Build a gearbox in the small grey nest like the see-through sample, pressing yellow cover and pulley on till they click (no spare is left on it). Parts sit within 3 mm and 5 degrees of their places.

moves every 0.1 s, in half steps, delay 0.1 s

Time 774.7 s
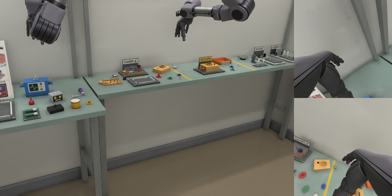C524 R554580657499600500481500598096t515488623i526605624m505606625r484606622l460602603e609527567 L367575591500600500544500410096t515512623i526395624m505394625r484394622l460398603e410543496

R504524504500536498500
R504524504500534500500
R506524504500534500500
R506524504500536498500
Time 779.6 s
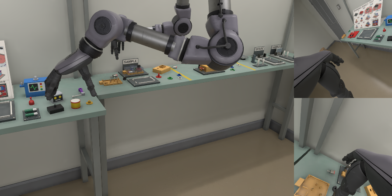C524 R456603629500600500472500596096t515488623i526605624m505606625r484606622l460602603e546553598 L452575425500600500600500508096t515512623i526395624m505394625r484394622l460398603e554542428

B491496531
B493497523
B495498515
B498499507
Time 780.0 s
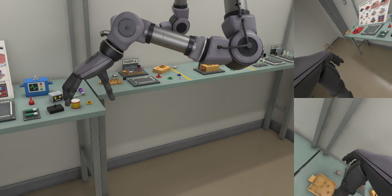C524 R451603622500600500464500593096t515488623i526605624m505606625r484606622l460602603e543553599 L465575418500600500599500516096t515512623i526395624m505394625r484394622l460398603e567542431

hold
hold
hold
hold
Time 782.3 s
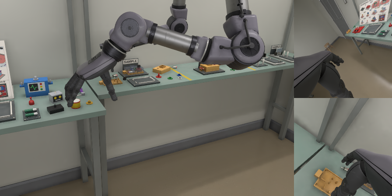C524 R450620620500600500462500592085t515498625i525598626m505598625r489540566l473538559e540553595 L466575418500600500599500517096t515512623i526395624m505394625r484394622l460398603e569543432

R500528500t500498499i500500499m500501500r500499500
R500518500t500495499m500502500l500500501
R500510500
R499504498
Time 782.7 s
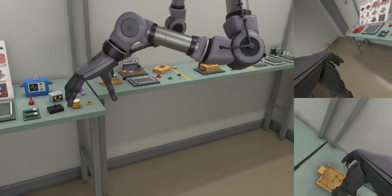C524 R450627620500600500462500592083t515499625i525596625m505597625r489540565l473537558e538554594 L466575418500600500599500517096t515512623i526395624m505394625r484394622l460398603e569543432

R500502500
R500502500
hold
hold
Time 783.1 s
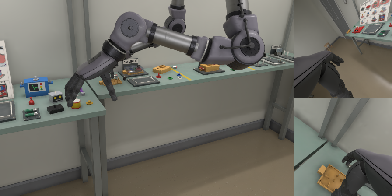C524 R450628619500600500462500592087t515496624i525598625m505598625r489540566l473538560e538554594 L466575418500600500599500517096t515512623i526395624m505394625r484394622l460398603e569543432

hold
R500510500
R498522501
R496538499500498500500
R496552499
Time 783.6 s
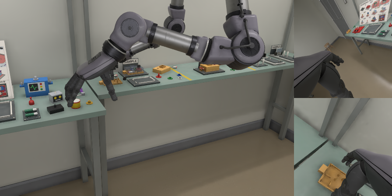C524 R450631619500600500461500592087t515496624i525598625m505598625r489540566l473538560e537554593 L466575418500600500599500517096t515512623i526395624m505394625r484394622l460398603e569543432

R499548498
R500534500
R500520500
R500510500
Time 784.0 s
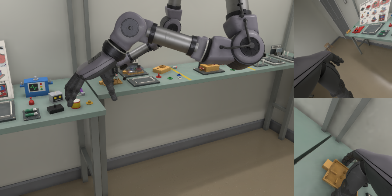C524 R449640620500600501461499592086t515496624i525598625m505597625r489540566l473537560e532554592 L466575418500600500599500517096t515512623i526395624m505394625r484394622l460398603e569543432

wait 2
R501504498t500505500i500495500m500495501
R501500498t500506500i499494500m500494501
Rt500506500i499494500
Rt500506500i499494500m500495500
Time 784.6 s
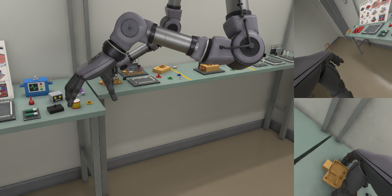C524 R449640619500600501461499592080t515499624i525594625m505595625r489540566l473537560e531554592 L466575418500600500599500517096t515512623i526395624m505394625r484394622l460398603e569543432

Rt500506500i499494500m500495500
Rt500506500i499494500m500495500
Rt500501500i500499500m500495500
Rm500495500
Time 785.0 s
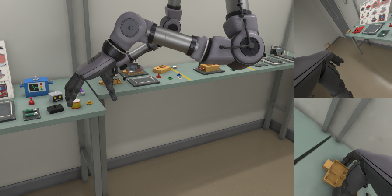C524 R449640619500600501461499592070t515504624i524588625m505591625r489540566l473537560e532554592 L466575418500600500599500517096t515512623i526395624m505394625r484394622l460398603e569543432

Rm500495500
Rm500495500
Rt500505500i500497500m500499500
Rt500512500i500494500m500496500r500501499l500500499
Rt501519500i499491500m500493500r500500497l500500497
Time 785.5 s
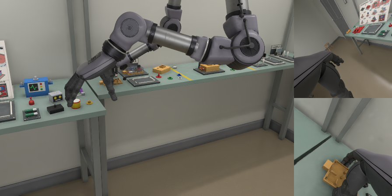C524 R449640619500600500461500592069t515504624i524588625m505588625r489540566l473537560e532554592 L466575418500600500599500517096t515512623i526395624m505394625r484394622l460398603e569543432

Rt501520499i499490500m500491499
R502500499i499489500m500490499r500500497
R502492499r500500497l500500498
R502482499l500500498
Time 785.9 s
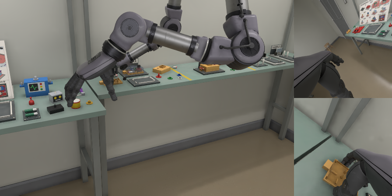C524 R450639619500600500461500592067t514506624i524588625m505588625r489540562l473537557e532554592 L466575418500600500599500517096t515512623i526395624m505394625r484394622l460398603e569543432

R515472502t502519499r500500497l500500498
R537470506500498500500l500500498
R567476510r500501497l500501498
R587484513500498500500
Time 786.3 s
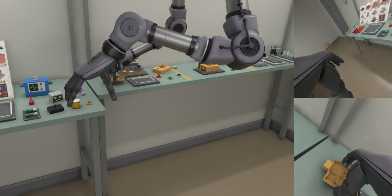C524 R455634620500600500460500592067t515506624i524587625m505588625r489540559l473538554e539554594 L466575418500600500599500517096t515512623i526395624m505394625r484394622l460398603e569543432

R599488513
R602488515498496501500r500501499l500501498
R600488515
R593488513500498500500
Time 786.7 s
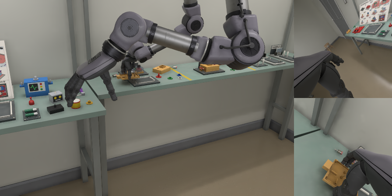C524 R477631623500600499458500591067t515506624i524587625m505588625r488541557l473539552e560550599 L466575418500600500599500517096t515512623i526395624m505394625r484394622l460398603e569543432

R582490510r500501499l500501499
R567494510500498500500
R546500508
R530504504
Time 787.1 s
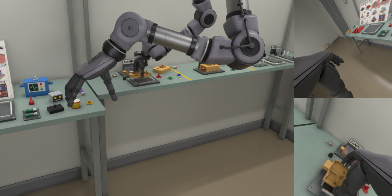C524 R494629625500600500457500590067t515506624i524587625m505588625r488542556l472540551e576543603 L466575418500600500599500517096t515512623i526395624m505394625r484394622l460398603e569543432

R515510502
R506512500
R500508500
hold
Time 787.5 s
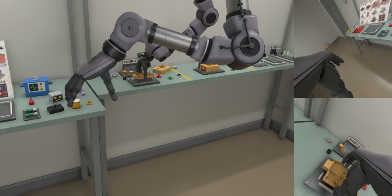C524 R497631626500600500457500590067t515506624i524587625m505588625r488542556l472540551e579541603 L466575418500600500599500517096t515512623i526395624m505394625r484394622l460398603e569543432

R500502500
hold
hold
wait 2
R496508501500498500500
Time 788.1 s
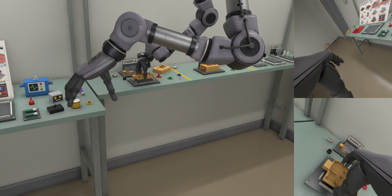C524 R497631626500600500457500590067t515506624i524587625m505588625r488542556l472540551e578541603 L466575418500600500599500517096t515512623i526395624m505394625r484394622l460398603e569543432

R494516502
R496518501
R498516499
R499512498
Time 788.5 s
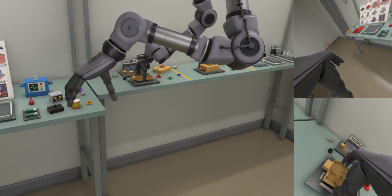C524 R496634626500600500456500590067t515506624i524587625m505588625r488542556l472540551e577542603 L466575418500600500599500517096t515512623i526395624m505394625r484394622l460398603e569543432

R500508500
hold
hold
R500502500
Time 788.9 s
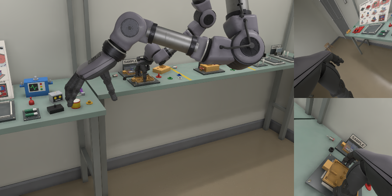C524 R496636626500600500456500590067t515505624i524587625m505587624r488542556l472540551e576543602 L466575418500600500599500517096t515512623i526395624m505394625r484394622l460398603e569543432

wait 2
Rt501510500i500495500m500496500
Rt499500500i500500501m500499500
R500500500t500499500i500501500m500501500
hold
Rt501500500i500501499m500501500
